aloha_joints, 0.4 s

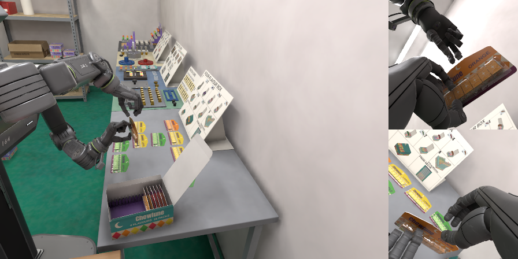R joints 116 12 -97 107 74 -69 78, 460 101 262, 6 3 -100, 91 41 7, 13, tips 12 27 105, 20 52 105, 5 52 105, -8 34 55, -18 33 50. L joints 1 16 -44 118 69 68 -95, 453 126 180, 90 43 -1, -1 0 -100, 8, tips 14 -24 91, 16 -51 92, 5 -37 53, -9 -35 47, -18 -35 43. Torso joints 690. Base. Camera 672 -673 643, 1 87 -49, 100 2 6
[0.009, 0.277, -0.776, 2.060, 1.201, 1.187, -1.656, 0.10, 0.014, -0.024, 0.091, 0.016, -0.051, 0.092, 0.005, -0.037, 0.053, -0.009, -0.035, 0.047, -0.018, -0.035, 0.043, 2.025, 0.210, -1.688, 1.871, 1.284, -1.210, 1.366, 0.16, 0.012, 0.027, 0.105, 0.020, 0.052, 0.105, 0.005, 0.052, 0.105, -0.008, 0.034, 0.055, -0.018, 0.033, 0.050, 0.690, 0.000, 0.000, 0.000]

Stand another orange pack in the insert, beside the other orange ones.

[0.008, 0.260, -0.780, 2.048, 1.177, 1.184, -1.654, 0.00, 0.014, -0.027, 0.088, 0.017, -0.043, 0.087, 0.005, -0.037, 0.053, -0.009, -0.036, 0.047, -0.018, -0.034, 0.044, 2.023, 0.212, -1.690, 1.873, 1.281, -1.208, 1.368, 0.16, 0.012, 0.027, 0.105, 0.020, 0.052, 0.105, 0.005, 0.052, 0.105, -0.008, 0.034, 0.055, -0.018, 0.033, 0.049, 0.690, 0.000, 0.000, 0.000]
